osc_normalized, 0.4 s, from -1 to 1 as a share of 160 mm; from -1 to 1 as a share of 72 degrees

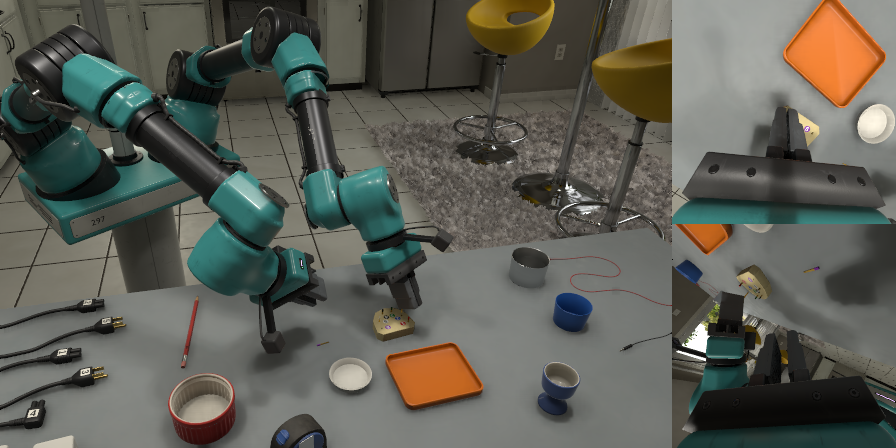R 785 -60 894, 9 75 -66, -63 -47 -62, 12. L 877 70 857, 50 2 -87, 3 -100 0, 1. Camera 1306 -515 1451, -61 59 -53, 69 72 1

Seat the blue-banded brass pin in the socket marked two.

[0.000, -0.001, 0.000, 0.000, 0.000, 0.000, 0.75, 0.002, 0.003, -0.031, 0.000, 0.000, 0.000, 1.00]
